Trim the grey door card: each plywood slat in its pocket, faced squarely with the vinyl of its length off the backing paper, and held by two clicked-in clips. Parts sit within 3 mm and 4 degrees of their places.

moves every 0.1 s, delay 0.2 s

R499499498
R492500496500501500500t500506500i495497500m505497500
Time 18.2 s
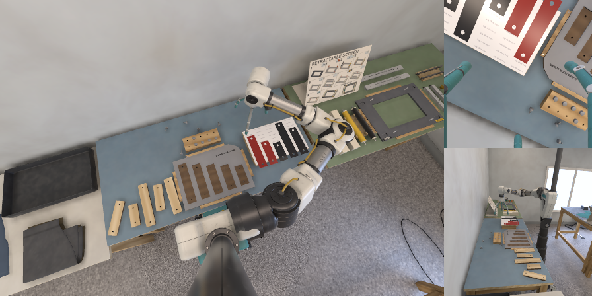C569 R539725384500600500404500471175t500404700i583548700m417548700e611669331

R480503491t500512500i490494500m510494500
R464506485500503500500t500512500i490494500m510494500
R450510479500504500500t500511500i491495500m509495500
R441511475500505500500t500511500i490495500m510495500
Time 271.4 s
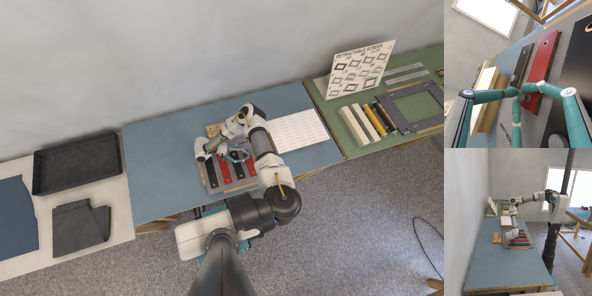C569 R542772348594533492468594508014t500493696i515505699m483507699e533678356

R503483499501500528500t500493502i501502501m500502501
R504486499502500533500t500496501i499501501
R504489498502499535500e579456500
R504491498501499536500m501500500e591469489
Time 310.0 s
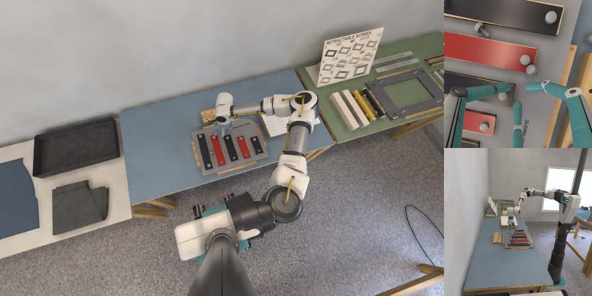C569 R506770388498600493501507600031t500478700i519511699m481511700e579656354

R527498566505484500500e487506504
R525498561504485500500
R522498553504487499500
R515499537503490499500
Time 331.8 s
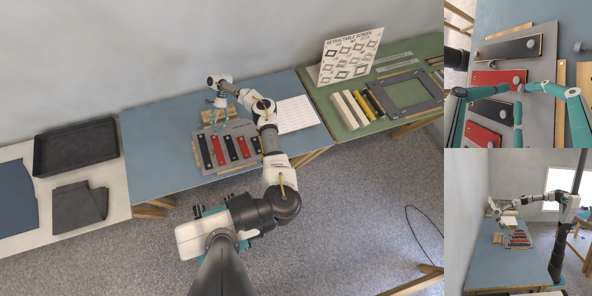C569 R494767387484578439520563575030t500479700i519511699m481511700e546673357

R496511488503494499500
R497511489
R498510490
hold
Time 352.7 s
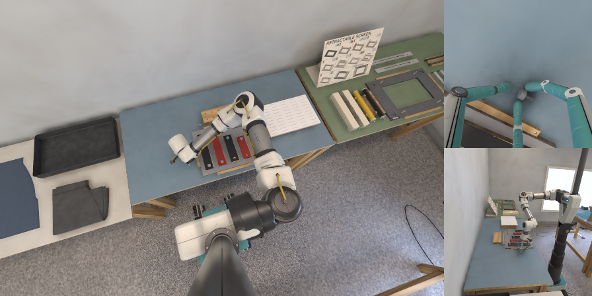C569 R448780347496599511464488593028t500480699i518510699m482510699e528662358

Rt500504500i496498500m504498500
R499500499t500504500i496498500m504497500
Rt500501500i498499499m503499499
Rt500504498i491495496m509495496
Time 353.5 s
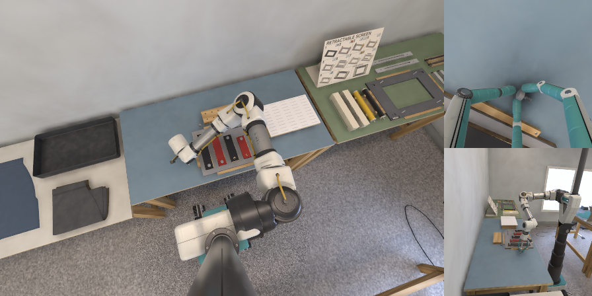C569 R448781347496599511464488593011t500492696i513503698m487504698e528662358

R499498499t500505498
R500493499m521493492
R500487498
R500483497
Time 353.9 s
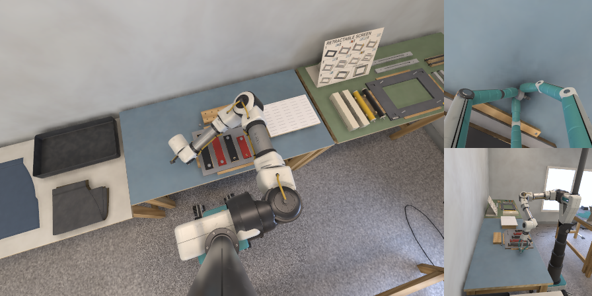C569 R448780347496599511464488593009t500494696i513503698m487503698e528662358

R500483496i479494492
R500487497
hold
hold
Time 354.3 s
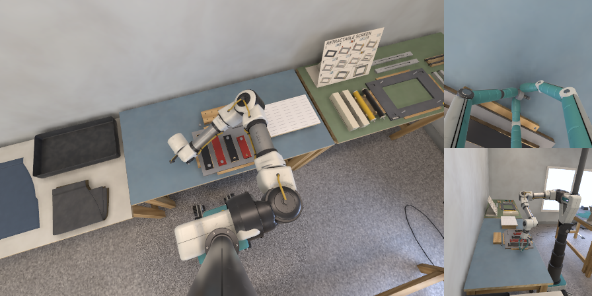C569 R449776347496599511464488593009t500494695i513503698m487503698e529659359

Rt500505499
R499499499
Ri479495492
R501492499499500499500
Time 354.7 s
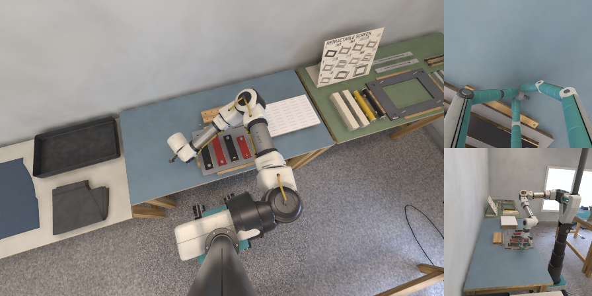C569 R449775347496599511464488593009t500493696i513503698m487503698e529659359

R505480500498498497500m521494492e501483501
R518473502495495492500e505473502
R535475504490491485500
R551484504485488480500
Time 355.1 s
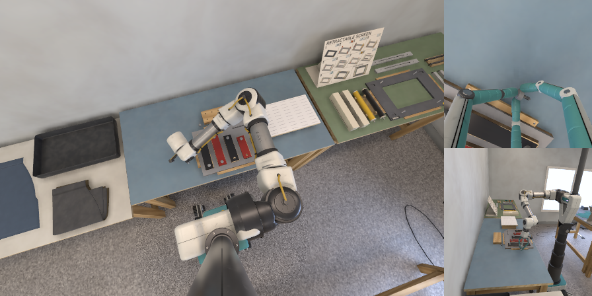C569 R450772347498599510463490592009t500494696i513503698m487503698e530654359

R560491505482487477500m522494492
R564497504481486475500
R566499504481486475500
R566501503480486475500i478495492e499508500
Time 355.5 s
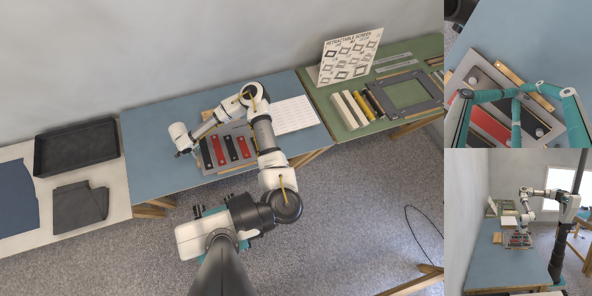C569 R468767348518598495452513587009t500494696i513503698m487504698e534649360

R566501504479487476500e499511500
R566502504478487477500e500516500
R566502505476489478500e502521499
R568503505475490479500e503524499
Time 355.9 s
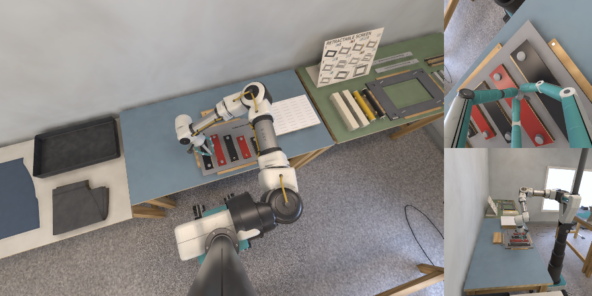C569 R492766348546586479447546572009t500494696i513503698m487504698e534652360

R568503505474491480500
R568504504474491480500
R567504504474491480500
R562507503476492481500
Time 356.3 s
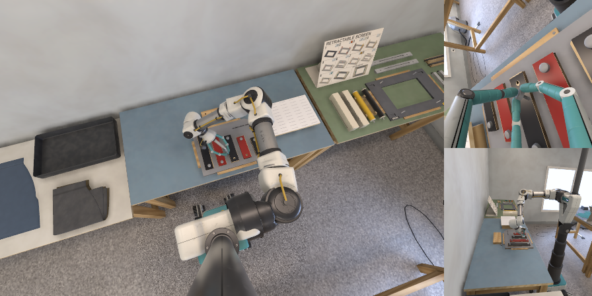C569 R516767349567565463454575548009t500494696i513503698m487504698e536661359

R551513502479493484500
R534513501484495488500e490533492
R518509500i478495492m523495491
hold
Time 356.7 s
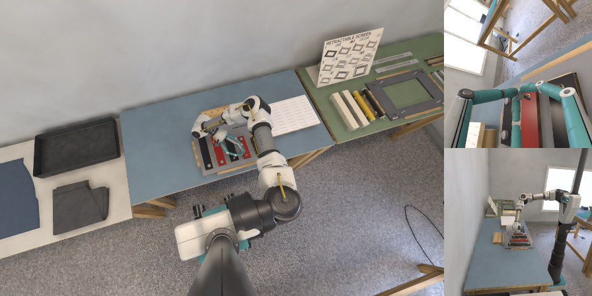C569 R536768350580539455468592521009t500494696i513503698m487504698e535674357

Rm523495492
R500499498
hold
hold
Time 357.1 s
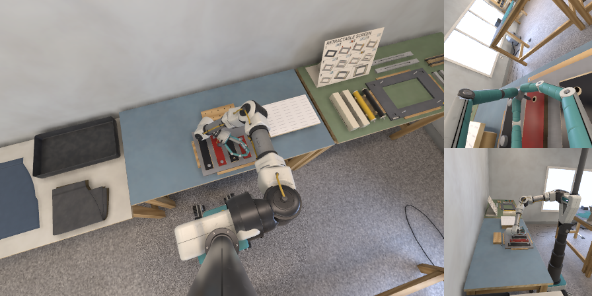C569 R540769350583533454471595515009t500494696i513503698m487504698e534675356

R499503498502500499500i477496492m523494491
R499506497503500498500
R500507496
R501505497t500504499
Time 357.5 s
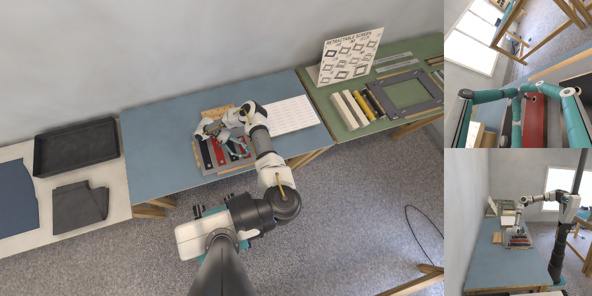C569 R540770349583533455472595517009t500494696i513504698m487504698e533676356

R502503498
R503502498
R502503499
R501503499
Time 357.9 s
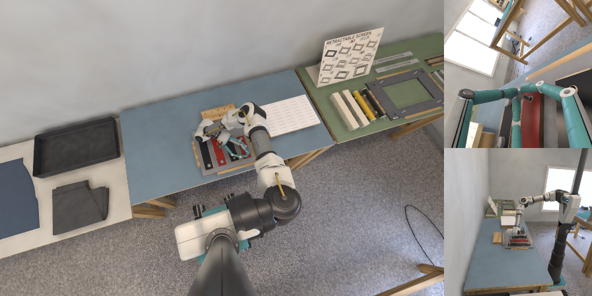C569 R540772349583532455473595518009t500494696i513504698m487504698e533677356

R499504499
R499503499
R499502499
hold
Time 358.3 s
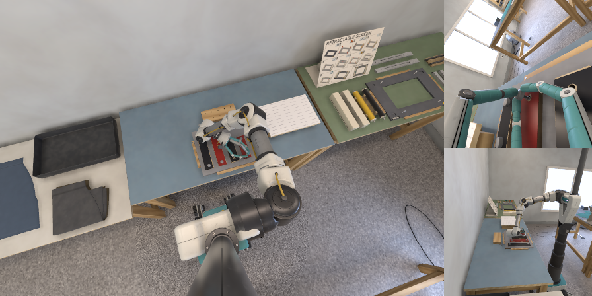C569 R541773349583532455473595518009t500494696i513504698m487504698e533678355

Rm523495491
R499499498
Ri477496492
hold
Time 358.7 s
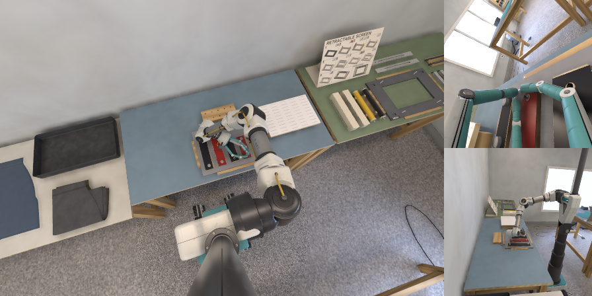C569 R541774349583532455473595518009t500494696i513504698m487504698e533679355

Rt500502499i488498496m512497496
R499498499t500499500i500499500m501500500
R499497499i501500500m499501500
Rt500498500i501501500m499501500
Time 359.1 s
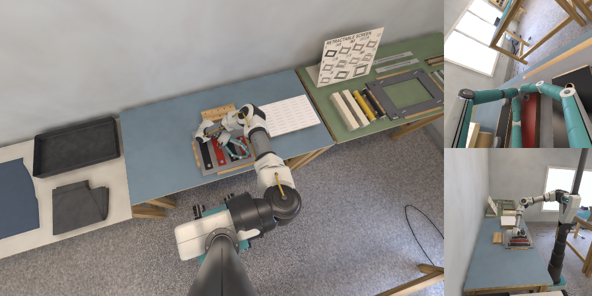C569 R541774349583532455473595518010t500494696i513504698m486505699e533679355

R500497499t500498500i501502500m499501500
R500497499t500497500i502502500m498501500
R500493499503500505500t500491501i505504500m496504500
R501486499507499513500t500490502i504504500m496504500
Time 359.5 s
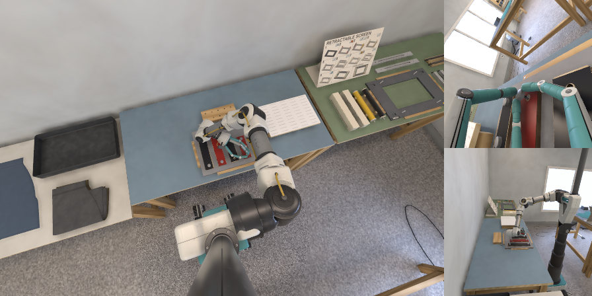C569 R541773349583532455473595518016t500491696i516506699m484506699e533678355

R503482498511499521500t500491503i502504501m498504501
R504484497514500527500t500495502
R504488496515500531500t500497501e580455502
R504490496515500532500e591467492
